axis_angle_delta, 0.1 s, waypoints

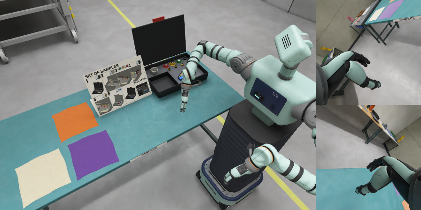R 363 -307 154, 1 -2 -100, 74 68 0, 60, tips 13 3 105, 18 75 105, 4 75 105. L 461 198 202, 0 0 -100, -98 18 0, 56, tips 13 -5 105, 18 -74 105, 4 -74 105. Base. Camera 969 376 1180, -34 -57 -75, -85 52 0

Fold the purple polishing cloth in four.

right position: 6.4 6.6 0.0; rotation: 0.06 0.01 -1.00 13.2; gripper: 6.0; thumb: 0.0 0.1 0.0; index: 0.0 0.0 0.0; middle: -0.1 -0.1 0.0
left position: 2.1 -1.3 -2.0; rotation: -0.16 0.01 0.99 1.8; gripper: 5.8; thumb: 0.0 0.0 0.0; index: 0.0 -0.1 0.0; middle: 0.0 0.0 0.0
base: 0.1 0.0 0.0
